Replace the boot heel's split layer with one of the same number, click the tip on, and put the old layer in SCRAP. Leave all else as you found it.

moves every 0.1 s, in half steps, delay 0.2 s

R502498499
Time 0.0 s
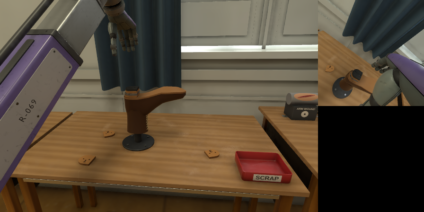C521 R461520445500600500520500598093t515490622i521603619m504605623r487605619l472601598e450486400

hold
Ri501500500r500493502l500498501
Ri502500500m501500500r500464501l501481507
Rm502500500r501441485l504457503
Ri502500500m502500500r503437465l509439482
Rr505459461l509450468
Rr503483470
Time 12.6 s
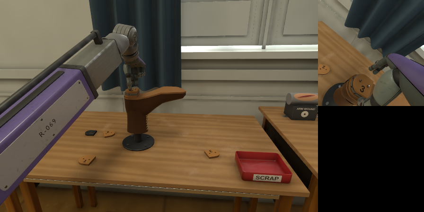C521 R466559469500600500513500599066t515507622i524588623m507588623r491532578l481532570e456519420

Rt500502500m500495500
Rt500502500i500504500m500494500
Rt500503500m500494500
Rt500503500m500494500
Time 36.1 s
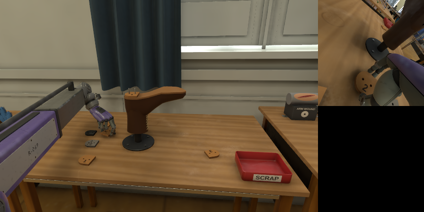C521 R429621488500600499590500456050t516514622i523582623m506577623r492529569l483530560e403570472

R500384497501438502500r500500496l500501498
R502382499502434499500
R503382498502434499500
R505386496500434500500
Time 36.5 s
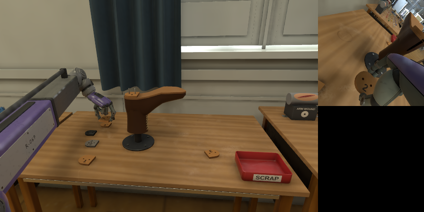C521 R428601488499600499599501486050t516514622i523582623m507577623r492528566l483531557e402553463

R511390494501434502500
R517396492501434502500
R524406486503434500500
R535416483502434499500
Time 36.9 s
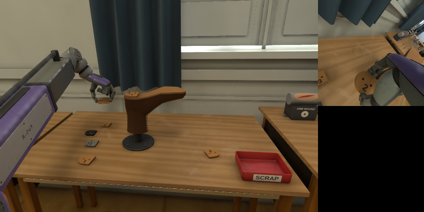C521 R429578488500600499594501533050t516514622i523582623m507577623r492528564l483531556e405533451

R545428477500434500500
R559438471500434500500
R572452463501434502500
R586466457501436502500
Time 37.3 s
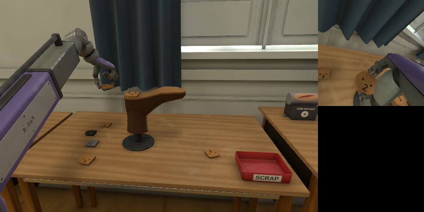C521 R436560485500600499569501572050t516514622i523582623m507577623r492528564l483531556e417519439

R598480450500438500500
R606494446500440500500
R592510455500452500500
R560526470500470500500
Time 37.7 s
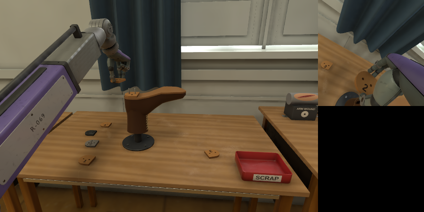C521 R452553477500600499530501595050t516514622i523582623m507577623r492528564l483531556e441513428

R529526485500486500500
R509514493
R503504498
Rt498510499r499500498
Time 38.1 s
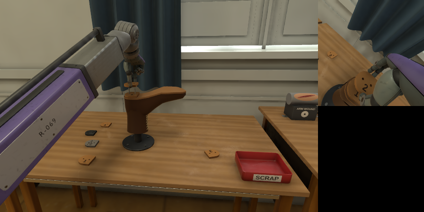C521 R466557470500600500506500600050t516514622i523582623m507577623r492528564l483531556e458516422

hold
Rt500512498m499490498
R501500494503500500500
R502502493507500502500
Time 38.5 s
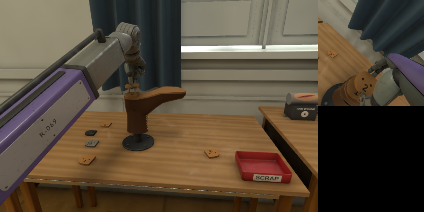C521 R466557470500600499506501600051t515514622i523582623m507577623r492528564l483531556e458517422

R501504494
R500506497
R499508498
R500510497
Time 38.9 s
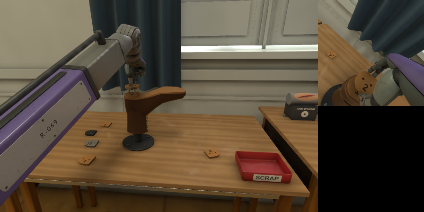C521 R466558470499600502506498600050t516515622i523582623m506578624r492528564l483531556e459518420

R502510499
R502510499
R500510500
R500512500
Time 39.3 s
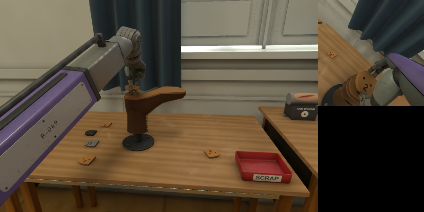C521 R466560469499600502506498600050t516515622i523582623m506578624r492528564l483531556e459520419

R502510499
R502510499
R502510499
R502510499
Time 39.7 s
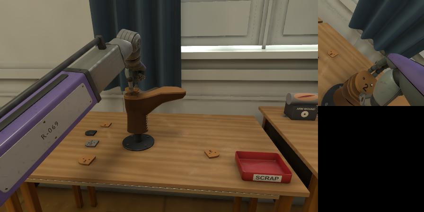C521 R466562469499600502506498600050t516515622i523582623m506578624r492528564l483531556e459522419

R502510499
R502510499
hold
hold
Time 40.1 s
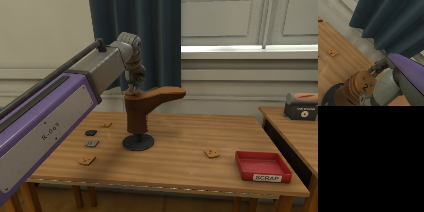C521 R466564469499600502506498600050t516515622i523582623m506578624r492528564l483531556e459524419

R500502500t500508499m500492498
R500504500t500503500m500497500r500500499
Rt500499500m500501500r500500501
R502500499i500501500r499500500
R502488499t500499500i500502500m500501500r500500499
R500474497t500499500i500502500m500501500r500500499
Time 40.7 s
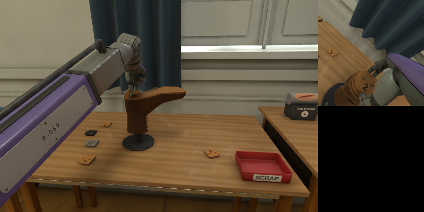C521 R466565469499600502506498600051t516514622i523582623m506579624r492528564l483531556e458524419

R499460498t500497500i500504500m500503500r501500500l500500501
R498450501t499493500i500508499m500508499r500500503l500500502
R486446514i500508499m500510499r500501506l500499506
R468450531500502500500m500507499l500500509
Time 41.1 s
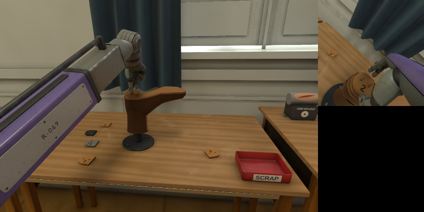C521 R466561469499600502506498600055t516512622i523585623m506580624r492528564l483531556e459520419

R443472556i500502500r499502509l500501510
R423500574500504500500
R417530582500504500500i500499500r499502506l500501506
R422552575500504500500i500498500
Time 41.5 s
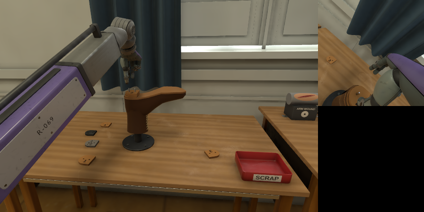C521 R460552476499600502507498600070t515506622i523592622m506589623r492529572l482531564e453513426

R431572568500504500500i500497500
R436588561500504500500l500501502
R444598555
R451602547501502502500
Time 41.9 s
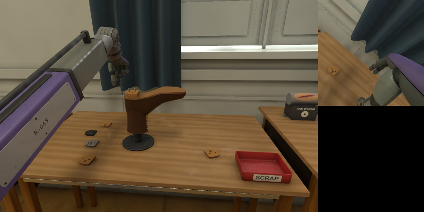C521 R444562492500600501510499600069t515506622i523590622m506589623r491531578l482532569e439520440

R457606542500504500500
R458608541
R457606539
R457608539501502502500
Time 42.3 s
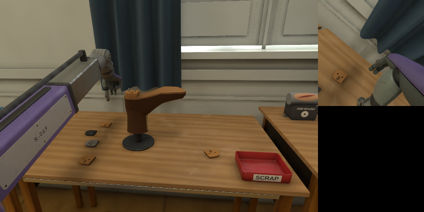C521 R433583503499600500512500599068t515506622i523589622m506589623r491532579l482532570e430538450

R458606541500504500500
R462600538
R468578531502502499500
R479554519
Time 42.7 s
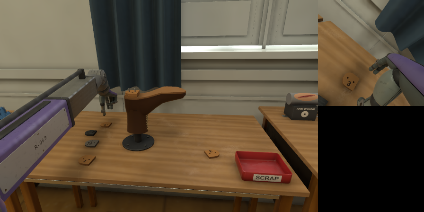C521 R424605511500600500514500599068t515506622i523589622m506589623r491532579l482532570e422557458

R489526509
hold
hold
hold
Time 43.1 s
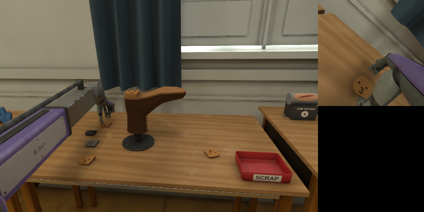C521 R419618516500600500515500599068t515506622i523589622m506589623r491532579l482532570e417568463

hold
hold
hold
R503496498
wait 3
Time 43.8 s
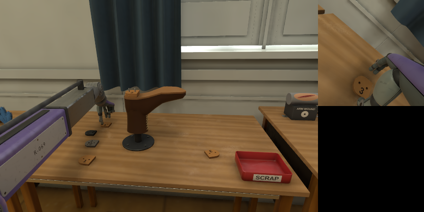C521 R419618516500600500515500599068t515506622i523589622m506589623r491532579l482532570e417568463

R502516496500502500500t500503500i500492501m500496500
R505532496498504501500t500505500i500491501m500495500
R505532496m500495500
R503520498m500495500
Rt500502500m500495500
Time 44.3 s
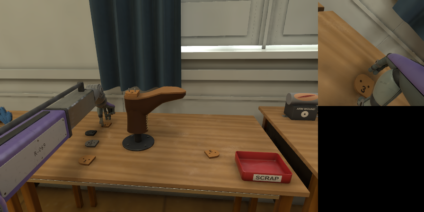C521 R420622516500600500516500599062t515508622i523583623m506587623r491532579l482532570e417571463

R500502497t500502500m500495500
Rt500503500i500505500m500495500
Rt500505500m500495500
Rt500505500m500495500
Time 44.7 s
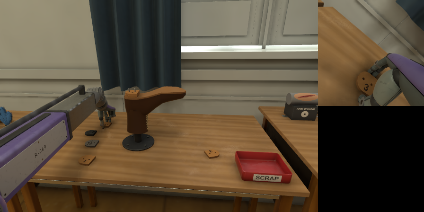C521 R420625516500600500516500599054t515511622i523580623m506581623r491532579l482532570e417573463

Rt500505500i500504500m500495500
Rt500505500m500495500
Rt499500500m500499500
R502498499t500505499i500499500m500497499r500499498l501500499
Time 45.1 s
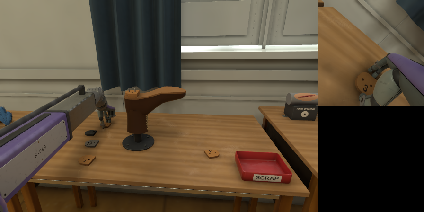C521 R420624516500600500516500599052t515514622i523586623m506576623r491532579l482532570e417573463

Rt500510498i500495500m500495498r501499496l501499497
Rt501513497i500494500m500493498l502499496
Rt500512498r500499496l502499496
Ri500497500m500491498r500499496l502500496
Rr500499496l501499496
